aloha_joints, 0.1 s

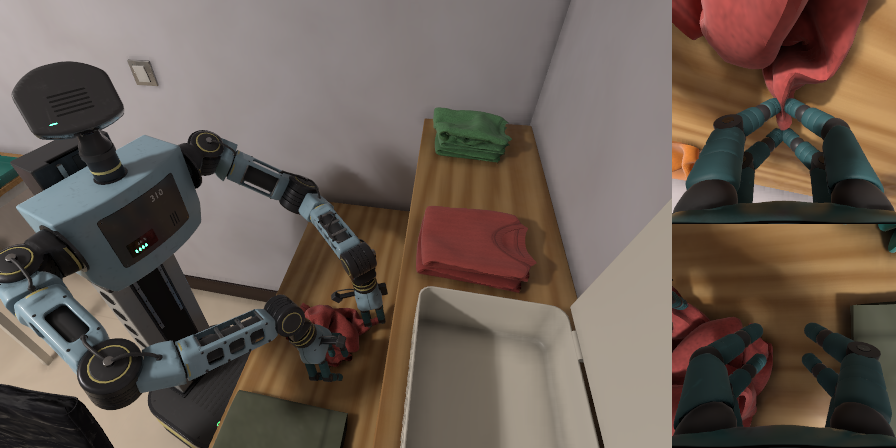R joints 76 14 -94 77 -120 60 -33, 576 26 70, 38 19 -90, 25 -96 -9, 40, tips 18 -28 131, 19 28 131, -19 28 131, -19 -28 131. L joints 54 27 -56 71 47 -85 -23, 602 197 51, 21 4 -98, -53 84 -8, 0, tips 19 7 132, 19 -9 132, -19 -6 133, -19 4 133. Torso joints 692. Base. Camera 828 -333 921, -39 63 -67, 87 49 -5
[0.949, 0.467, -0.971, 1.245, 0.815, -1.478, -0.406, 0.00, 0.019, 0.007, 0.132, 0.019, -0.009, 0.132, -0.019, -0.006, 0.133, -0.019, 0.004, 0.133, 1.319, 0.238, -1.639, 1.336, -2.095, 1.055, -0.572, 0.36, 0.018, -0.028, 0.131, 0.019, 0.028, 0.131, -0.019, 0.028, 0.131, -0.019, -0.028, 0.131, 0.692, 0.000, 0.000, 0.000]

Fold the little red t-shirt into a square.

[0.900, 0.545, -0.911, 1.342, 0.824, -1.494, -0.256, 0.00, 0.019, -0.009, 0.124, 0.019, 0.014, 0.120, -0.019, 0.016, 0.120, -0.019, -0.019, 0.119, 1.326, 0.180, -1.648, 1.286, -2.103, 1.078, -0.565, 0.36, 0.018, -0.028, 0.131, 0.019, 0.029, 0.131, -0.019, 0.028, 0.131, -0.019, -0.028, 0.131, 0.692, 0.000, 0.000, 0.000]
